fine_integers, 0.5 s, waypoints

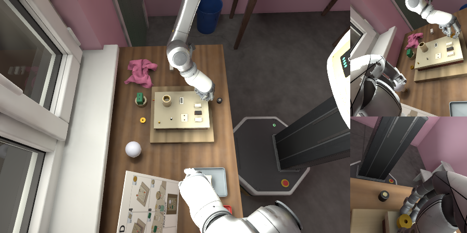R 483 -127 84, 0 0 -100, -84 55 0, 19, tips 16 33 134, 27 70 135, 6 67 135, -11 45 61. L 531 269 288, 0 0 -100, -51 86 1, 73, tips 9 10 133, 16 -111 135, 7 -47 80, -11 -43 71. Base. Camera 578 290 871, 2 -37 -93, -100 0 -3
48326,-12714,8436,-14928,27596,7,1879,1574,3333,13387,2657,6956,13539,618,6707,13510,-1071,4543,6053,53085,26905,28782,8277,-30281,-74,7297,872,1028,13293,1638,-11063,13479,673,-4715,8043,-1069,-4334,7124,0,0,0

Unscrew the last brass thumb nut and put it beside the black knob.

48250,-12839,8612,-5694,30898,2,3212,1458,2631,13388,2562,7598,13540,621,7609,13535,-1072,4449,6536,53077,26804,28808,8275,-30283,-83,7253,831,970,13341,1631,-11234,13483,672,-4713,8060,-1067,-4335,7115,0,-5,-3
